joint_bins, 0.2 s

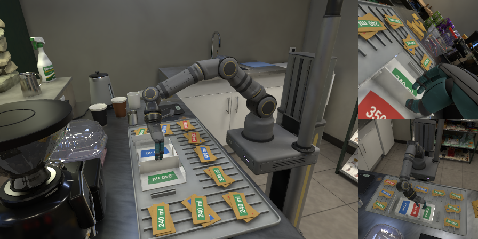R joints -1 39 3 73 42 66 -102, 557 150 73, 7 6 -100, 4 100 6, 21, tips 13 23 104, 18 56 105, 3 56 105. Torso joints 497. Base. Camera 632 835 509, -20 -89 -40, -97 24 -3

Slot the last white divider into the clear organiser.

143 129 125 121 124 145 117 66 128 128 128 128 128 128 128 128 128 128 128 128 128
